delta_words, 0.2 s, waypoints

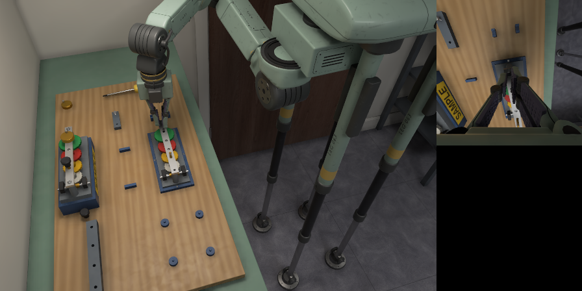R -154 695 721, 0 100 0, 99 0 12, 7. Base. Camera 791, 0 74 67, 100 -1 0

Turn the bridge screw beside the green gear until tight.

R left 2 cw 18 close 7 B500500500
